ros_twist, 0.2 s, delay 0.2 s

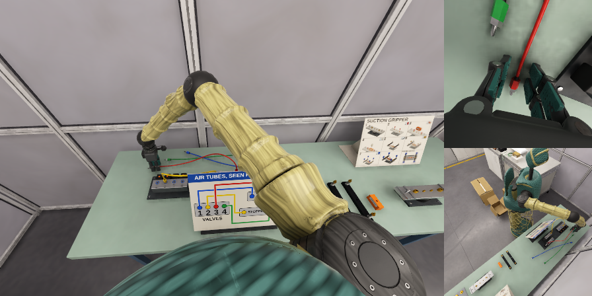R 872 -7 20, 2 6 -100, -95 32 0, 36. Base. Head -30 46. Camera 120 -40 834, 60 -35 -72, -50 -87 0

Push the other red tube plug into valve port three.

twist: {linear: {x: 0.000, y: 0.000, z: 0.000}, angular: {x: 0.00, y: 0.00, z: 0.00}}
gripper: {position: 0.000}
cmd_vel: {linear: {x: 0.000, y: 0.000}, angular: {z: 0.00}}
head: {pan: 0.00, tilt: 0.00}
